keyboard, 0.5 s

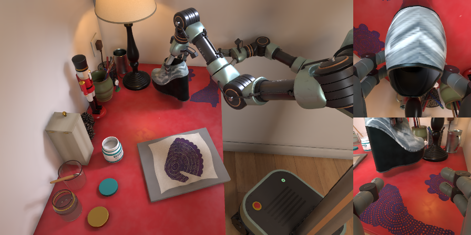R 179 763 1036, -94 19 -27, -27 1 96, 80, tips 0 -49 145, 12 48 147, -12 48 147. L -14 695 919, -20 97 16, -62 0 -79, 61, tips 0 41 145, 12 -38 147, -12 -37 147. Camera 889, 0 74 67, 100 0 0

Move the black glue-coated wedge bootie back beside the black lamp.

L> a40 f1 s19 e24 x15
